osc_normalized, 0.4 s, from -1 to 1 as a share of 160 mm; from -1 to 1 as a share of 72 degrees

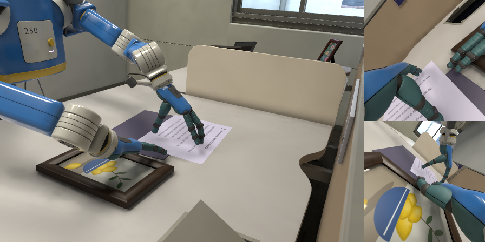R 645 -300 733, 7 19 -98, 36 91 21, 49, tips 72 84 73, 27 143 97, 4 153 102. L 682 -120 783, -5 0 -100, -100 6 5, 96, tips 15 12 123, 23 -120 118, 4 -123 122. Base. Camera 967 -898 1135, -30 89 -35, 94 35 7

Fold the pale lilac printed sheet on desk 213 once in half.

[0.000, -0.004, -0.001, 0.000, 0.000, 0.000, -0.04, -0.004, -0.007, 0.000, 0.000, 0.000, 0.000, 0.000, 0.000, 0.000, 0.000, -0.005, -0.011, 0.000, 0.000, 0.000, -1.00, 0.000, 0.000, 0.000, 0.000, 0.000, 0.000, 0.000, 0.000, 0.000, 0.000, 0.000, 0.000]
